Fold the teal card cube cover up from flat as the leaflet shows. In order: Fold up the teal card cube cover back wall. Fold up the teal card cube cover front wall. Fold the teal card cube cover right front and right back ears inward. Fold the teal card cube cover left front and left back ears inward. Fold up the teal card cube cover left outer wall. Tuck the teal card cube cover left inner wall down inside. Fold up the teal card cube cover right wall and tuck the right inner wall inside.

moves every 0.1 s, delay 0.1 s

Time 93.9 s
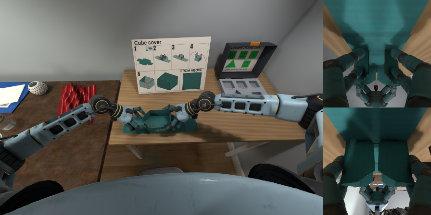C558 R508638318433574498504500400098t519442632i519557633m481556633r481442632e608567289 L475640317565576503496500600036t519528631i519475630m481469631r481532631e389586259 E496558

Rt500509502r500516503 L511506499501500491500t500495500i500504500m500506499r500493499
Rt500504501i500492502m500492502r500508502 L510509499501500492500t500495500i500504500m500506499r500494499
Rt500499500i500501500m500501500r500499500 L507512499t500493499i500507499m500507499r500493499
Rt500498500i500502500m500502500r500498500 L504511499t500494499i500508499m500509499r500491499
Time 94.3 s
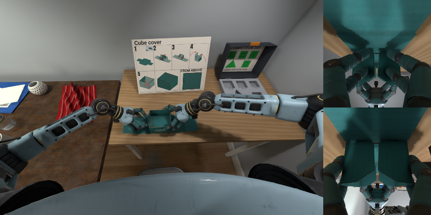C558 R508638318433575498504500400099t519442632i519557633m481557633r481442632e608567289 L477641317571570503496500600023t519521630i519482629m481477629r481523630e390588258 E496558

Rt500498500i500502500m500502500r500498500 L503508499t500494499i500508498m500509498r500491498
Lt500494499i500508498m500509498r500491498
Rr500501501 Lt500493499i500508498m500509498r500491498
Rt500495499i500505499m500505499r500496500 L503506499499500504500t501496500i500503500m500504500r500496500
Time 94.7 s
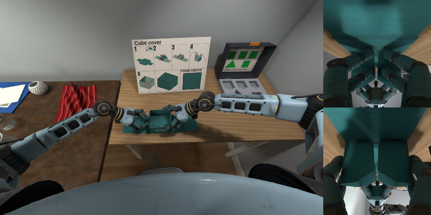C558 R508638319433574498504500400105t519439632i519560633m481560632r481438632e608567289 L478643318573568504496499600011t518516629i519489628m481486628r481514628e390589258 E496558

Rt500494499i500507498m500506499r500495499 L503506499499500511500t501500501i500498501m500499501r500501501
Rt500494498m500506498r500494498 L505507498498500518500t501503501i500496502m500496502r500504502
Rt500501500i500501499m500501499r500500499 L506507498498500523500t501504501i500494502m500495502r500505502
Rt500504501i500496501m500496501r500505501 L506508498498500525500t501505502i500493503m500495502r500505502
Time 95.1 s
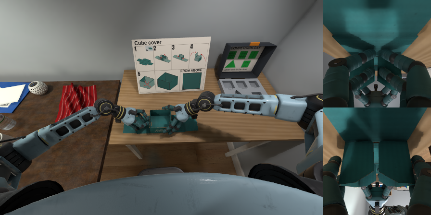C558 R508638319433574498504500400111t519433631i519565631m481565631r481433631e608567289 L479643318567574503496499600007t518513628i519490627m481488628r481511628e391589261 E496558

Rt500508503i500489504m500489504r500512504 L505508499498500527500i500492503m500495501r500505501
Rt500511503i500484504m500483504r500517505 L504508499499499527500t501505502i500491503m500496501r500504501
Rt500511503i500482504m500482504r500518505 L504508500499499527500m500496501r500504501
Rt500509502i500484503m500485503r500518504 L502508500499499522500t501506502
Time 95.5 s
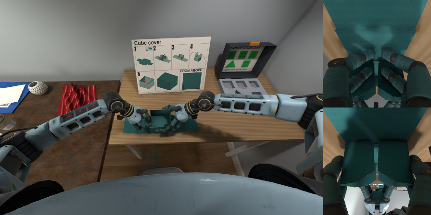C558 R508638319433574498504500400103t519439633i519559633m481559633r481439633e608567289 L480644318544590502496500600009t517514628i519489627m481484629r481515629e396588269 E496558

L501507500i500492503
L500504499499500506500i500492503m500496501r500505501
L499501499499500499500t501508503i500490503m500494502r500506502
Rm500486503 L488494499500501493500t501510503i500488503m500492502r500508502
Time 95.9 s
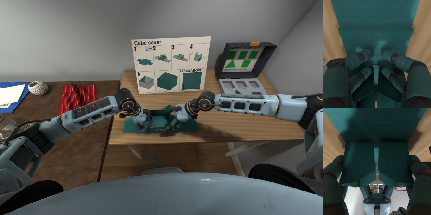C558 R508638319433574498504500400100t519441633i519558634m481558633r481440633e607567289 L480645318526596501496500600011t518515628i519487628m481483629r481517630e402589275 E496558

L473485498502503488500t501507502i500492502m500495501r500504501
L462481498505507486500t501506502i500493502m500496501r500503501
L459483497508512487500i500498501m500499500r500501500
L462488497511516489500t500501500
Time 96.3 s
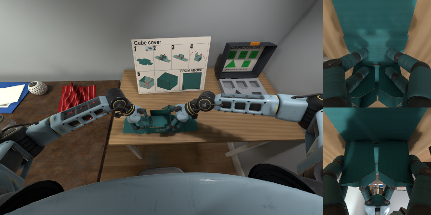C558 R508637318433574498504500400100t519441633i519558634m481558634r481440633e608567289 L475641317535594502499499600029t519523631i519478631m481478631r481523631e395586269 E496558

L466493498512518490500t500499500
L471496498513519491500
L475498498513519491500t500498500i500502500m500501500r500498500
L479499498514520493500t500497499i500505499m500504499r500495499
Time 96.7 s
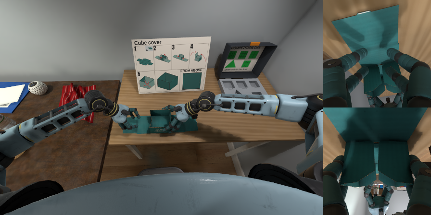C558 R508638318433574498504500400100t519441633i519558634m481558634r481440633e608567289 L464638316547588506516486598030t519523631i519477631m481477631r481523631e385580259 E496558

L482500499514520495500t500494498i500510497m500510497r500490497
L484500499515520496500t499500500i500501500m500501500r500499500
L485500499515520497500t500502501i500498501m500498501r500503501
L486500498515520497500
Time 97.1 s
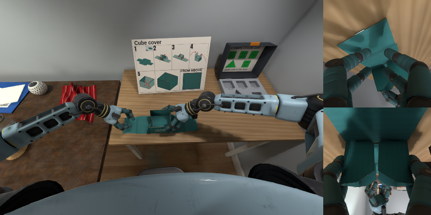C558 R508638318433574498504500400100t519441633i519558634m481558634r481440633e608567289 L458638316554584508535470589020t519519630i519483630m481483630r481517630e381576254 E496558

L487500498515520497500
L488500499515520497500r500501500
L489500499515520497500i500499500
L489501499514519497500
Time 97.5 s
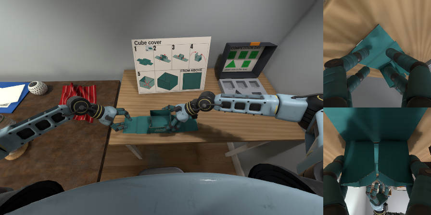C558 R508638318433574498504500400100t519441633i519558634m481558634r481440633e608567289 L454638316558581509551455573026t519522631i519479631m481479631r481521631e379574250 E496558

L490501499514520497500
L491501499515520497500
L492501499515520497500
L493501499515520497500
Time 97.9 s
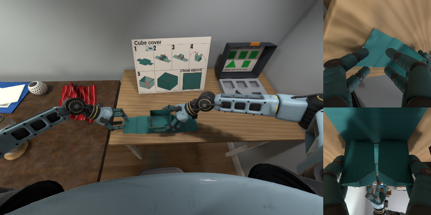C558 R508638318433574498504500400100t519441633i519558634m481558634r481440633e608567289 L451638316563577508563443552026t519522631i519479631m481479631r481521631e379573248 E496558

L494502499515520497500
L495502499515520497500
L496502499515520497500t500498500i500501500m500501500r500499500
L497502499513518497500t500497499i500505499m500504499r500496499
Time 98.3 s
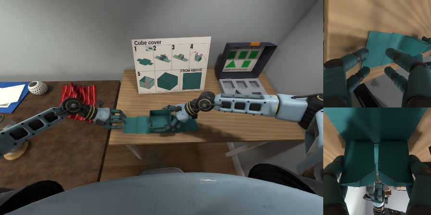C558 R508638318433574498504500400100t519441633i519558634m481558634r481440633e608567289 L449639316567574507570434528027t519522631i519479631m481479631r481521631e379573247 E496558

L498502499511515497500t500493498i500510497m500509497r500491497
L500501499508511498500t499500500i500501500m500500501r500499500
Lt500502501i500497501m500497501r500502501
Lt500503501
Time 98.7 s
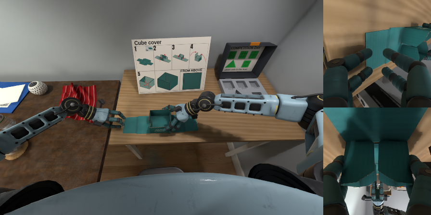C558 R508638318433574498504500400100t519441633i519558634m481558634r481440633e608567289 L448639316570571504571430506016t519517630i519485630m481484630r481516629e379575248 E496558

L500500499
hold
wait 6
R500495499t500510503i500481503m500482503r500521504 L500501499
R500489499t500513503i500478503m500478503r500524504 L500502499
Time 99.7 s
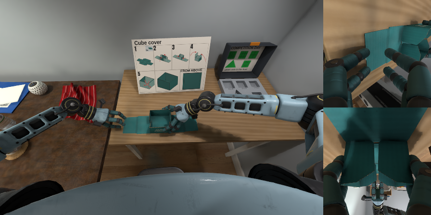C558 R508638318433574498504500400100t519441633i519558634m481558634r481440633e608567289 L448640316570571504571430503023t519520631i519480631m481480631r481519631e379575248 E496558

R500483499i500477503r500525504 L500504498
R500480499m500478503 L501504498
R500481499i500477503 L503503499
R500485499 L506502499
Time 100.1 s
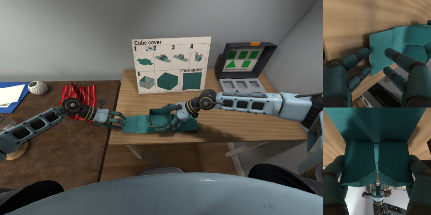C558 R508634318433575498503500400097t519443634i519556634m481555634r481443634e609566288 L448641315570571504571430503023t519520631i519480631m481480631r481519631e379575248 E496558

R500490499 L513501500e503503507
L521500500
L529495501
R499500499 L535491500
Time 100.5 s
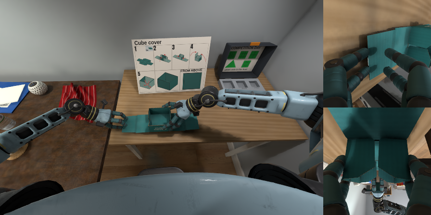C558 R508630318434575498503500400097t519442634i519556634m481555634r481443634e610564288 L451641316570571504571430503025t519520631i519479632m481479631r481519631e380576249 E496558

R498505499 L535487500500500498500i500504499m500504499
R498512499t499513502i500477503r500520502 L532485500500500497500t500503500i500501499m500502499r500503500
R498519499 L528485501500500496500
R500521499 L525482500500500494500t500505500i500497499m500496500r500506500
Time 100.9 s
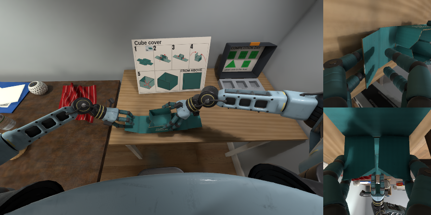C558 R508631318434575498504500400098t519442634i519557634m481555634r481444634e609565288 L460638316571571504571429503026t519521631i519478631m481478631r481520631e382578252 E496558

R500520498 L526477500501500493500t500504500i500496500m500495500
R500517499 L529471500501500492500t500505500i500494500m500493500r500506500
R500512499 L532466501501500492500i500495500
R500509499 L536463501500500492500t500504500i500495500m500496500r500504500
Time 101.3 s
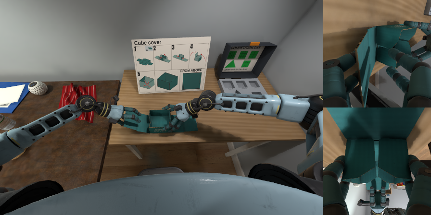C558 R508636318432573498504500400097t518443633i519556634m481556634r481443634e608567288 L469632317575566504566425503036t519526631i519474631m481473631r481526631e383580254 E496558

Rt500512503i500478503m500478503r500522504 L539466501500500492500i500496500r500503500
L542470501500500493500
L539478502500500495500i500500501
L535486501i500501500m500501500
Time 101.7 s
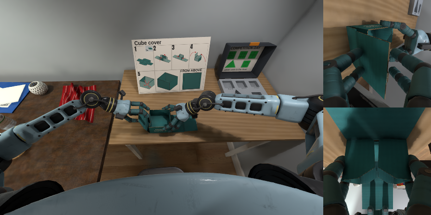C558 R508636319432573498503500400097t518442634i519556634m481555634r481443634e608568289 L480621318580560504560420503045t519530631i519469631m481469631r481530631e385581259 E496558

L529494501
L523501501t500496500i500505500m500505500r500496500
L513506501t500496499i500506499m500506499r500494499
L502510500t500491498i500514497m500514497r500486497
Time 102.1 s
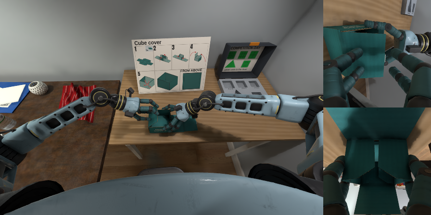C558 R508636319432573498503500400098t518442634i519556634m481555634r481443634e608567289 L490617318581558504558418503043t519529631i519470631m481469631r481529631e390584264 E496558

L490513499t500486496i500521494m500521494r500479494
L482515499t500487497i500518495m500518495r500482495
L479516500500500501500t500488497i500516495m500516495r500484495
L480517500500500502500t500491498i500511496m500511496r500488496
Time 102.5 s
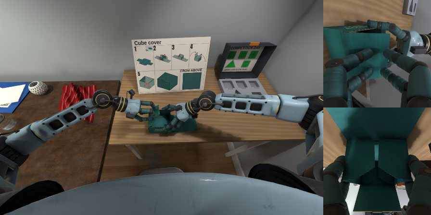C558 R508636319432573498503500400098t518442634i519556634m481556634r481443634e608567289 L489621318582558504558418503010t519515628i519489627m481488626r481511627e390585263 E496558

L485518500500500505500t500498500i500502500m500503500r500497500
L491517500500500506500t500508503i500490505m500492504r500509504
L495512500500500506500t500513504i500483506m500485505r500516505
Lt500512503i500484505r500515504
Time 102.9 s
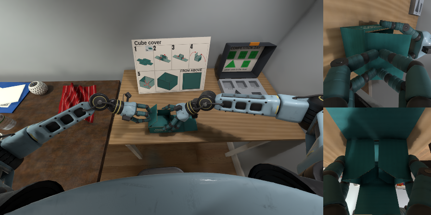C558 R508636319432573498503500400098t518442634i519556634m481556634r481443634e608567289 L484626318579561504561420503002t519511628i519493626m481492627r481507627e388585261 E496558

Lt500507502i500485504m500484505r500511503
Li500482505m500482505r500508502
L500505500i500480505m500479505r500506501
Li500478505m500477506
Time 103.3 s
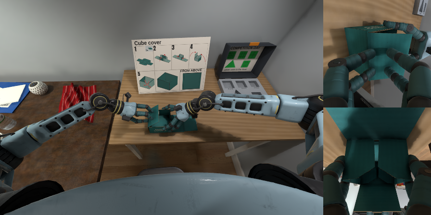C558 R508636319432573498503500400098t518442634i519556634m481555634r481443634e608568289 L484627318578563504563422502017t519523631i519490627m481490627r481522631e388584261 E496558

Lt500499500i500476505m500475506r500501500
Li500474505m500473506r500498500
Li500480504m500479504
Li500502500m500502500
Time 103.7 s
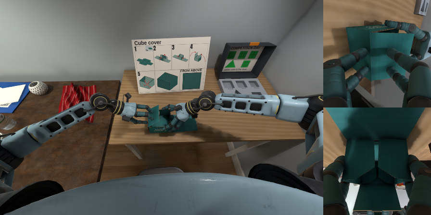C558 R508636319432573498503500400098t518442634i519556634m481555634r481443634e608567289 L484628318577563504563423503035t519523631i519472632m481471632r481525632e388585261 E496558

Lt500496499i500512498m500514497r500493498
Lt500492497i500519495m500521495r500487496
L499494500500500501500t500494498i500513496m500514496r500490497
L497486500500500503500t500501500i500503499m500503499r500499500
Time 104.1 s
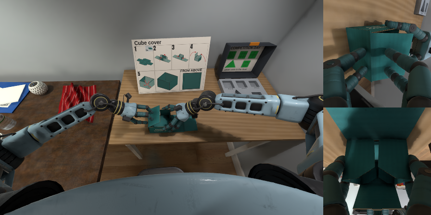C558 R508636319432573498503500400098t518442634i519556634m481555634r481443634e608567289 L484628318577563504563423503025t519519630i519477631m481478631r481519630e388585261 E496558

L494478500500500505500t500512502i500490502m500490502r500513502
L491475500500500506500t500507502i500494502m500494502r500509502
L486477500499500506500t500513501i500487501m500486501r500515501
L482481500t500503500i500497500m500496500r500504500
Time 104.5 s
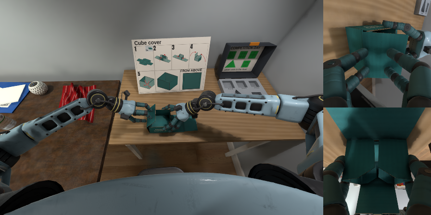C558 R508636319432573498503500400098t518442634i519556634m481556634r481443634e608567289 L482623318575566504566425503031t519524631i519476631m481477631r481522630e387582262 E496558

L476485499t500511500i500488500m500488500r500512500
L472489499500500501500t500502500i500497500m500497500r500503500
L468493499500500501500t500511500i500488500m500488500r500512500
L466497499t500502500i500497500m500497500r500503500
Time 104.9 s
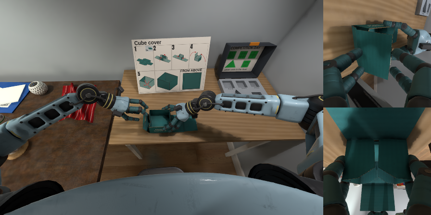C558 R508636319432573498503500400098t518442634i519556634m481555634r481443634e608567289 L475618317572569504569428503049t519533631i519468631m481468631r481532631e383577260 E496558

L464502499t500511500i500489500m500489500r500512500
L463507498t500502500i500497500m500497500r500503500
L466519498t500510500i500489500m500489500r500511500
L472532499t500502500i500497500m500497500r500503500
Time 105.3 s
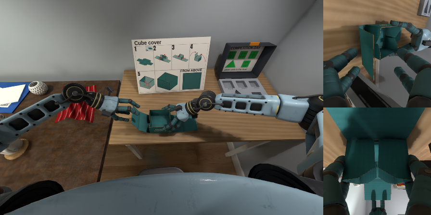C558 R508636319432573498503500400098t518442634i519556634m481555634r481443634e608567289 L464617317572570504569428503066t519541631i519459631m481460631r481541631e379573254 E496558

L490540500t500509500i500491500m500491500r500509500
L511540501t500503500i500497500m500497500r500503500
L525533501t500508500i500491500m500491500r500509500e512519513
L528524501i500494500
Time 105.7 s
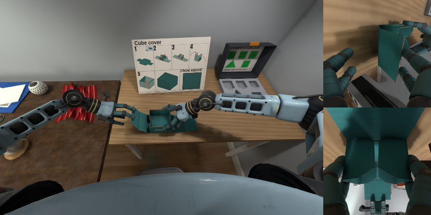C558 R508636319432574498503500400098t518442634i519556634m481555634r481443634e608567289 L459628317572569504569428503080t519549632i519452631m481452631r481548631e380574252 E496558

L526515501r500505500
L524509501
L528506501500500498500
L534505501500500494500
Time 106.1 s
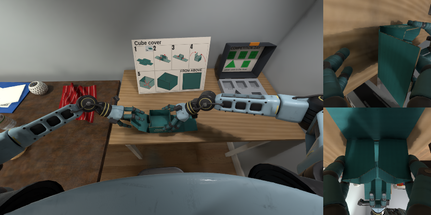C558 R508636319432573498503500400098t518442634i519556634m481555634r481443634e608567289 L468634317572569504569428503090t519554632i519447631m481446631r481553631e383580256 E496558

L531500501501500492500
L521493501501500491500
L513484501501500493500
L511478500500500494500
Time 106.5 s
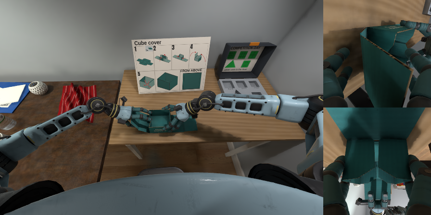C558 R508636319432573498503500400098t518442634i519556634m481556634r481443634e608567289 L477635317576565504565424503091t519554632i519447631m481446631r481554631e387584258 E496558

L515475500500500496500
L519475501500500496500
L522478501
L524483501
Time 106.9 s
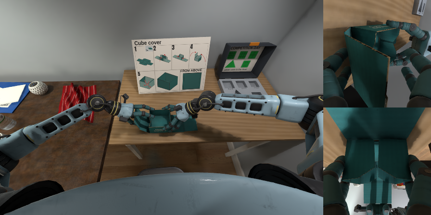C558 R508636319432573498503500400098t518442634i519556634m481555634r481443634e608567289 L482627318580560504560420503091t519554632i519446631m481446631r481554631e387584259 E496558

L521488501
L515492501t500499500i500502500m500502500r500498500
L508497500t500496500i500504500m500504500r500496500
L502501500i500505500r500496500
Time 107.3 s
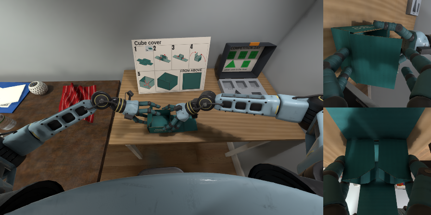C558 R508636319432573498503500400098t518442634i519556634m481556634r481443634e608567289 L488623318580559504559419503091t519554632i519446631m481446631r481553631e389585263 E496558

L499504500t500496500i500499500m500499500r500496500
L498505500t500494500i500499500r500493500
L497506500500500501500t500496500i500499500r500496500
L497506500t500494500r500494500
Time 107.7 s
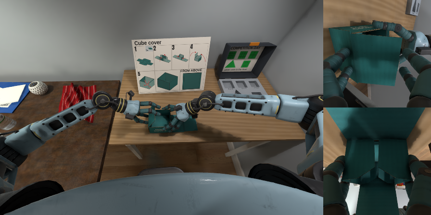C558 R508636319432573498503500400098t518442634i519556634m481555634r481443634e608567289 L488623318581559504559419503085t519548632i519447631m481446631r481548631e390585263 E496558

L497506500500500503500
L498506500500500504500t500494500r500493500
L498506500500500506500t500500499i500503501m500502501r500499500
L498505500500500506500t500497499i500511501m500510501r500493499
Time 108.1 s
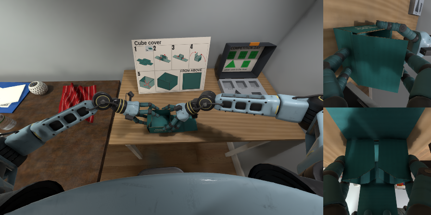C558 R508636319432573498503500400098t518442634i519556634m481555634r481443634e608567289 L487625318579561504561421502079t519542632i519447631m481445631r481542631e389585263 E496558

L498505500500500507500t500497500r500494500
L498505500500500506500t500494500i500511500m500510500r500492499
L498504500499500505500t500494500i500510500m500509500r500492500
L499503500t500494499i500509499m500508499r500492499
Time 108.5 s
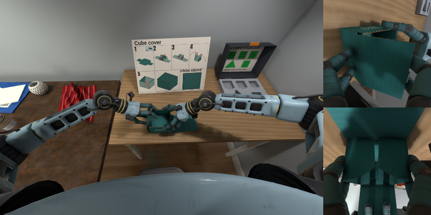C558 R508636319432573498503500400098t518442634i519556634m481555634r481443634e608567289 L487627318575566504566425503066t519538631i519455632m481454632r481536631e390584264 E496558

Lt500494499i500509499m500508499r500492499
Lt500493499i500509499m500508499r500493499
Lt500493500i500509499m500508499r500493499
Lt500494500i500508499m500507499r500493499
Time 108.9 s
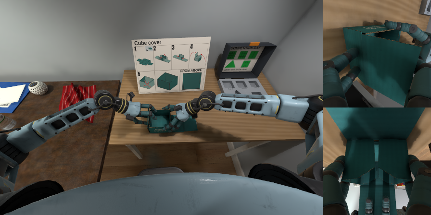C558 R508636319432573498503500400098t518442634i519556634m481555634r481443634e608567289 L486628318573568503568427503050t519530630i519463631m481462631r481527630e390584265 E496558

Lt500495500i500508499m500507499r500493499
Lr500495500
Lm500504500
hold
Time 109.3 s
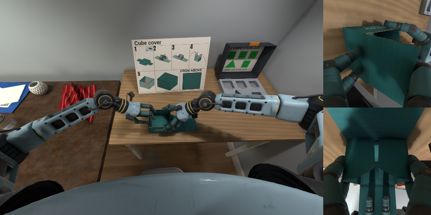C558 R508636319432573498503500400098t518442634i519556634m481555634r481443634e608568289 L486627318573569503568427503040t519524630i519468630m481468630r481522629e390584265 E496558

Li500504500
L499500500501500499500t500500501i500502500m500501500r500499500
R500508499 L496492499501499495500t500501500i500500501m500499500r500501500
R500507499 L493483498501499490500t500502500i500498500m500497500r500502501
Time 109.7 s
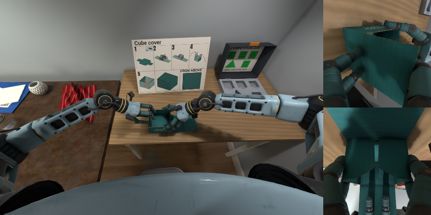C558 R508636319432573498503500400098t518442634i519556634m481555634r481443634e608568289 L486627318573568504568427503039t519524630i519469631m481468631r481522630e390584265 E496558

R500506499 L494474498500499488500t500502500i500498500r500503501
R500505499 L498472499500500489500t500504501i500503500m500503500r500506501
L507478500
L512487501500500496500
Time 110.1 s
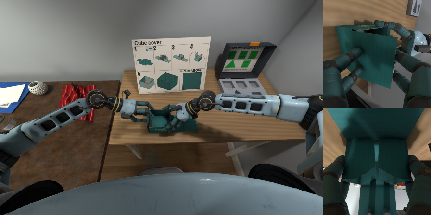C558 R508636319432574498503500400097t518442634i519556634m481555634r481443634e608567289 L485620317580560505560420503043t519527631i519468631m481467631r481526631e387582261 E496558

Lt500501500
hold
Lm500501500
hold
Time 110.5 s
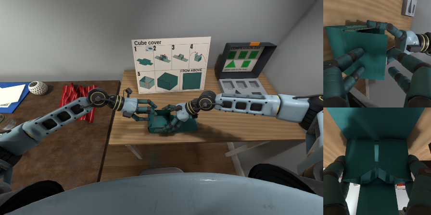C558 R508636319432574498503500400097t518442634i519556634m481556634r481443634e608567289 L488617317581558505558419503042t519529631i519471631m481470631r481528631e388583262 E496558

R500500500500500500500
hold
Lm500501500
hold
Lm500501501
